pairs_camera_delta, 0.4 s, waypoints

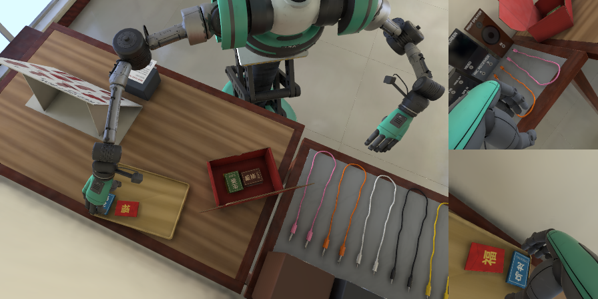R -373 157 888, -11 28 96, -47 83 -29, 78, tips 15 0 124, 21 93 125, 4 93 125, -13 93 122, -28 94 107. L 521 -36 949, -3 45 89, 68 -65 35, 35, tips 15 -22 124, 21 -72 125, 4 -72 125, -12 -72 121, -27 -74 109. Base. Camera 975, 3 -33 -94

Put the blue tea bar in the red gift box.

R: position x=-25 y=+7 z=+2 rotation rx=-0.2 ry=-0.3 rz=+1.3 grip=-1 thumb thumb_x=+0 thumb_y=+1 thumb_z=+0 index index_x=+0 index_y=+1 index_z=+0 middle middle_x=+0 middle_y=+0 middle_z=+0 ring ring_x=+0 ring_y=+0 ring_z=+0 little little_x=+1 little_y=-1 little_z=+0 | L: position x=+1 y=+0 z=+1 rotation rx=+0.2 ry=+0.3 rz=+0.2 grip=-1 thumb thumb_x=+1 thumb_y=+0 thumb_z=+1 index index_x=+1 index_y=+0 index_z=+0 middle middle_x=+0 middle_y=+1 middle_z=+0 ring ring_x=+0 ring_y=+0 ring_z=+1 little little_x=+0 little_y=+0 little_z=+0 | base forward=+0 left=+0 turn_left=+0.0
